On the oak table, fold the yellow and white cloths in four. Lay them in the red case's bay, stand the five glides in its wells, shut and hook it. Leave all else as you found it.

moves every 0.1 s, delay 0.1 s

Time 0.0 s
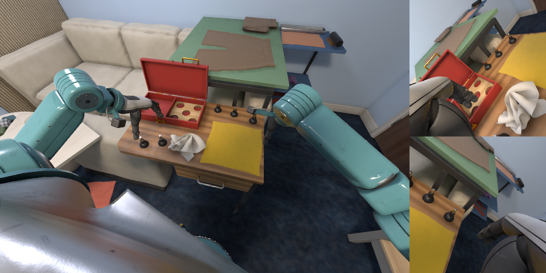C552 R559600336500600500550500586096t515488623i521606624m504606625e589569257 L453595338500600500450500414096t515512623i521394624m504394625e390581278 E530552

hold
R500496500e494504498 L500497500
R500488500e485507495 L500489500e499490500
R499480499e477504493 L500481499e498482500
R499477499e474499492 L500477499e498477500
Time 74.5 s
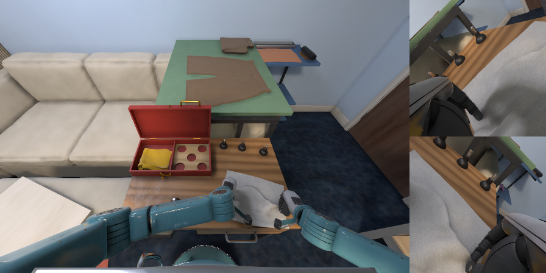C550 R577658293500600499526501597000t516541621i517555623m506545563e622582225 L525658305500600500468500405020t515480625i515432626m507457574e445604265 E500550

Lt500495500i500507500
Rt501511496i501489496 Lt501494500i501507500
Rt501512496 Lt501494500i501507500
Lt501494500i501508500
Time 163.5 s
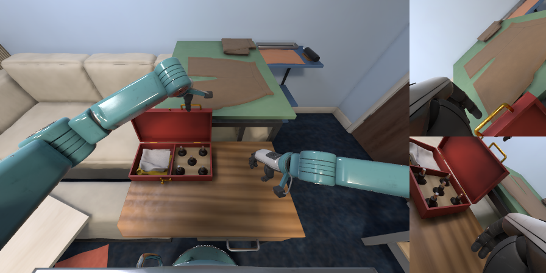C550 R549623314500600500458500591040t515519624i521574625m504574625e626558264 L486589370500599516500516401022t515479625i515428625m506457574e426563299 E500550

L499525518
L499522509
L499514503
L499505501
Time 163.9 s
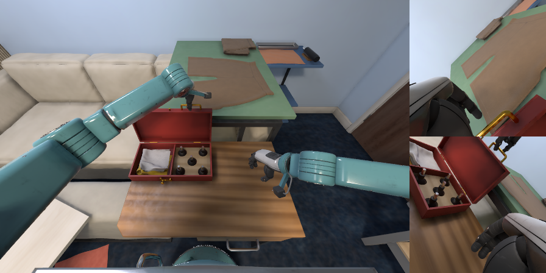C550 R549624313500600500458500591040t515519624i521574625m504574625e626558264 L486597378500599516500516401022t515479625i515428625m506457574e430565299 E500550

hold
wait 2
Lt500494500i500505500
hold
Lt500494500i500506500
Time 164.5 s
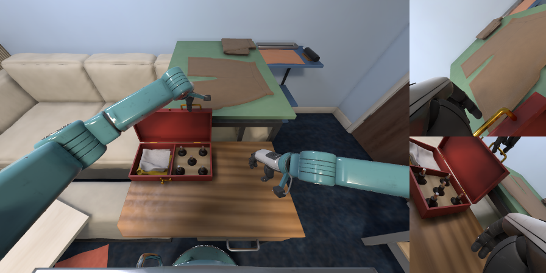C550 R549624313500600500458500591040t515519624i521574625m504574625e626558264 L486599379500599517500517401021t515479625i515428625m506457574e430566299 E500550

Lt500493500i500506500
Lt500493499i500506500
Lt500492499i501506500
Lt500491499i501506500
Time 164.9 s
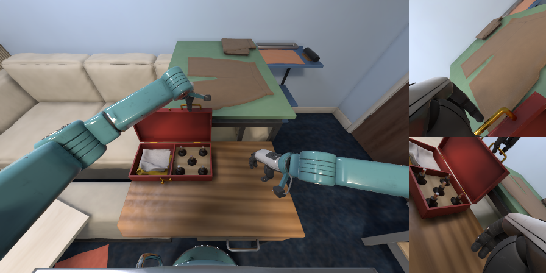C550 R549624314500600500458500591040t515519624i521574625m504574625e626558264 L486598378500599517500517401015t515476625i515436626m506457574e430566299 E500550

Li501506500
Lt500496500i501506500
Lt500496500i501506500
Lt499500500i501506500
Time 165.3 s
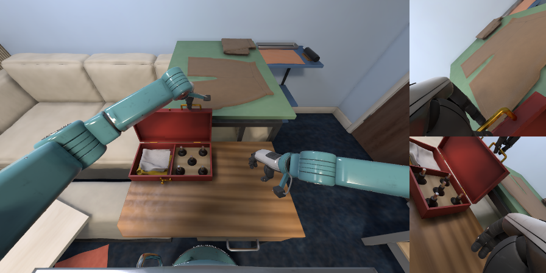C550 R549624313500600500458500591040t515519624i521574625m504574625e626558264 L486599379500599517500517401003t515468624i516443626m506457574e430566299 E500550

Lt500498499i500503499
Lt500494498i500505497m500500499
Lt501489497i501509496m500500497
Lt501487496i502509495
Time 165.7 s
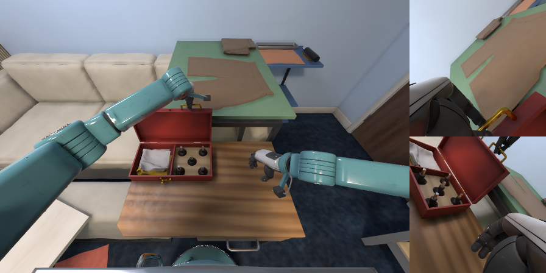C550 R549624313500600500458500591040t515519624i521574625m504574625e626558264 L486599379500599517500517401000t515467624i517449625m506457574e430566299 E500550

Lm500500497
Lt501488496m500500497
Lm500500497
Lm500500497
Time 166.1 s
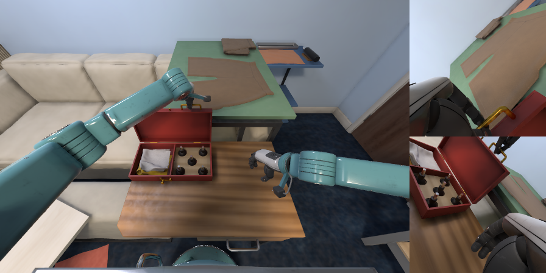C550 R549624313500600500458500591040t515519624i521574625m504574625e626558264 L486599378500599517500517401000t515464623i518454623m506457570e430566299 E500550

Lm500500497
Lm500500497
Lm500500497
L500498496501500500500m500500497
L500497486503500500500m500499498
L500497472506500500500i501506497m500499498
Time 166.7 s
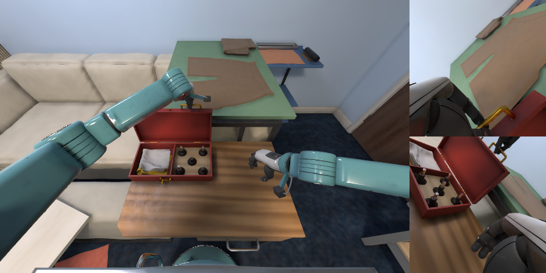C550 R549624313500600500458500591040t515519624i521574625m504574625e626558264 L486599378500598517500517402000t515463623i518453623m506456565e429566299 E500550

L500497458508500500500t501492497i501507497m500499499e475514488
L500501450510500500500t501492498e474517484
L500506447511500500500t501491497e477520481
L500510446511500500500e481523479
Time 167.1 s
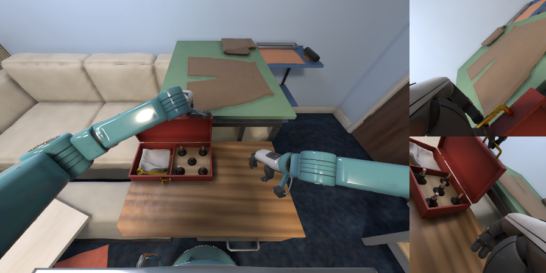C550 R549623313500600500458500591040t515519624i521574625m504574625e626558264 L486598363500596529500529404000t515462623i518452623m506455563e420572293 E500550

L500516446511500500500e485524477
L500522449512500500500e489525475
L500528452512500500500e492525474
L500533455511500500500e495525473
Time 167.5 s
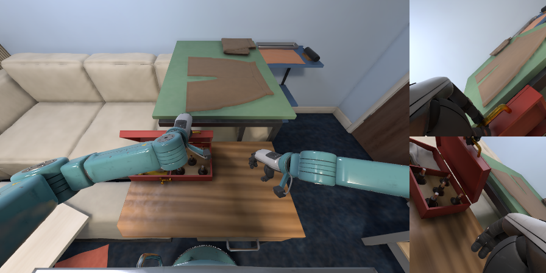C550 R549623313500600500458500591040t515519624i521574625m504574625e626558263 L486605342500589545500545411000t515462623i518452623m506455563e413582284 E500550

L500537459511500500500e497525473
L500541464512500500500e500523473
L500545468512500501500e503522474
L500545474511500501500e506519476
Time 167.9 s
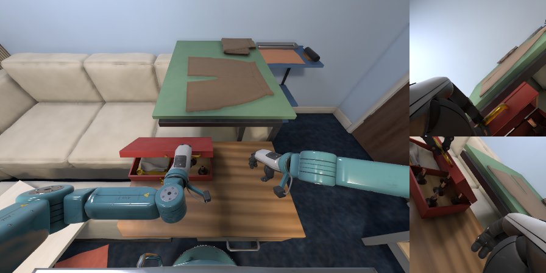C550 R549623313500600500458500591040t515519624i521574625m504574625e626558263 L486620325501581559500559419000t515462623i518452623m506455563e412592272 E500550

L500543480510500500500e509516480
L500535486508500500500e510512486
L500527491506500500500
L500519494503500500500
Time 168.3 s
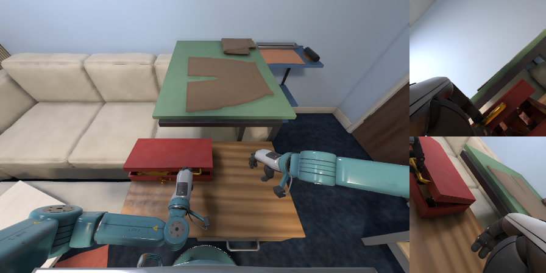C550 R549623313500600500458500591040t515519624i521574625m504574625e626558264 L486637318500571570500570429000t515461623i518451624m506455563e415599264 E500550

L500513496502500501500
L500509497501500501500t500492497i501509496
L500506498501500500500
L500505498
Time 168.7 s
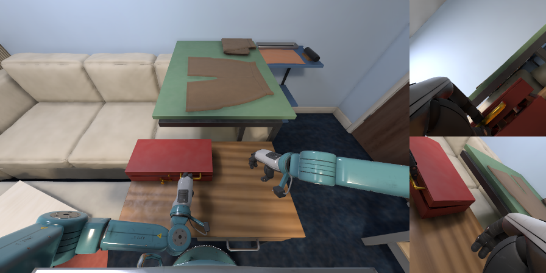C550 R549623313500600500458500591040t515519624i521574625m504574625e626558264 L486643316500568574500574432000t515461623i518451624m506455563e417601262 E500550

L500504498
L499504499500500501500
L499503499
L500503498
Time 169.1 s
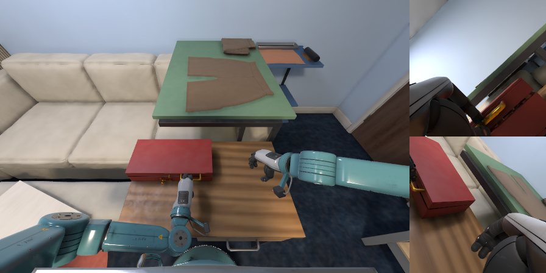C550 R549623313500600500458500591040t515519624i521574625m504574625e626558264 L486644316500567574500574433000t515461623i518451624m506455563e418602261 E500550

L500503498500500500500t501493498i502510496
hold
L499501499
hold
